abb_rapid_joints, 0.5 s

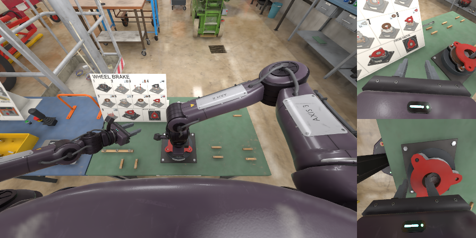R joints 87 10 -113 109 -69 -11 -82, 327 1 96, 0 0 -100, 100 -1 0, 46. L joints 35 88 -84 124 5 -6 -118, 433 227 137, 64 -50 -59, -62 -79 0, 46. Torso joints 886. Base. Head 0 57. Camera 125 3 704, 54 0 -84, 0 -100 0
T_ROB_R: MoveAbsJ [87.2,10.5,-112.8,109.1,-68.9,-10.5,-82.2], vmax, fine, tool0;
T_ROB_R: g_MoveTo 45.6;
T_ROB_L: MoveAbsJ [35.3,87.8,-83.6,123.8,5.0,-6.1,-118.5], vmax, fine, tool0;
T_ROB_L: g_MoveTo 45.6;
Set_torso [886.5];
Set_base [0.0,0.0,0.0];
Set_head [-0.1,57.2];

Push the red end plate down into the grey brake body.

T_ROB_R: MoveAbsJ [88.5,22.7,-110.9,120.0,-67.0,-14.7,-73.5], vmax, fine, tool0;
T_ROB_L: MoveAbsJ [40.5,81.6,-79.2,131.0,-20.6,-20.9,-114.0], vmax, fine, tool0;
Set_base [-0.2,0.1,0.0];
